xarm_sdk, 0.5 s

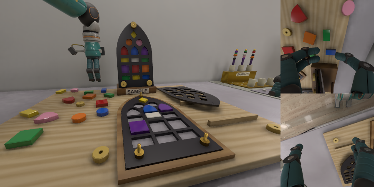R 374 -299 931, 0 0 -100, 0 100 0, 126, tips 0 -75 146, 12 74 147, -12 74 147. L 626 211 891, 0 0 -100, 96 29 0, 35, tips 0 27 130, 12 -25 130, -12 -25 131. Base. Camera 192 5 981, 95 5 -31, 6 -100 0
right.set_servo_cartesian([374.4, -299.4, 931.1, 180.0, 0.0, 179.9])
right.set_gripper_position(850)
right.move_thumb(0.0, -74.9, 145.6)
right.move_index(11.5, 73.6, 146.7)
right.move_middle(-11.5, 73.6, 146.7)
left.set_servo_cartesian([625.9, 211.1, 891.1, -180.0, 0.2, 107.0])
left.set_gripper_position(236)
left.move_thumb(0.0, 26.7, 129.8)
left.move_index(11.5, -25.4, 130.4)
left.move_middle(-11.5, -25.3, 130.5)
base.move(0.0, 0.0, 0.0)

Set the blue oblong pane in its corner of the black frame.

right.set_servo_cartesian([374.7, -299.5, 930.9, 180.0, 0.0, 179.9])
left.set_servo_cartesian([643.7, 194.1, 857.7, -180.0, 0.2, 106.9])
left.set_gripper_position(264)
left.move_thumb(0.0, 29.0, 129.8)
left.move_index(11.5, -27.5, 130.3)
left.move_middle(-11.5, -27.4, 130.4)
base.move(0.0, -0.2, 0.0)
